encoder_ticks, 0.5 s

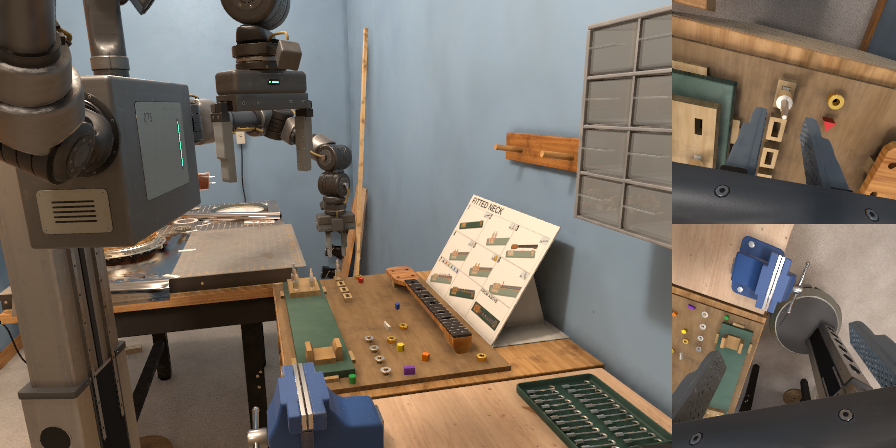R joints 152 39 -125 130 -67 41 -141, 381 -280 1342, 0 0 -100, -70 -72 0, 110. L joints 93 67 -121 102 -62 -5 46, 423 495 987, 0 0 -100, 98 21 0, 32. Torso joints 906. Base. Camera 502 -921 1417, -5 97 -23, 100 4 -4
3781,2496,629,3529,1280,2511,440,110,3102,2806,676,3211,1339,1994,2575,32,906,0,0,2048

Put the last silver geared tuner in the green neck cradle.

3781,2495,629,3528,1280,2511,439,110,3071,2795,675,3193,1368,1984,2568,32,906,0,0,2048
